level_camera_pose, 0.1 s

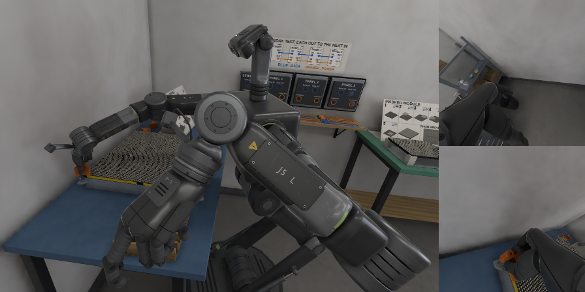R -542 560 820, -8 100 2, -60 -7 80, 1, tips 15 34 124, 16 56 125, 6 45 63, -10 43 56, -22 42 51. L -77 306 242, 0 100 0, 73 0 69, 95, tips 15 8 124, 24 -101 126, 7 -101 125, -10 -40 66, -22 -39 60. Base. Camera 651, 3 44 90, 100 -7 0
R364640455492600502440493580001t500500500i500500500m500500500r500500500l500500500 L481576311500600500573500569095t500500500i500500500m500500500r500500500l500500500 B500500500

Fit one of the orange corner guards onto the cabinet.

R365642456492600503441493580000t502507498i501492498m500499500l501500501 L481576311500600500573500569094
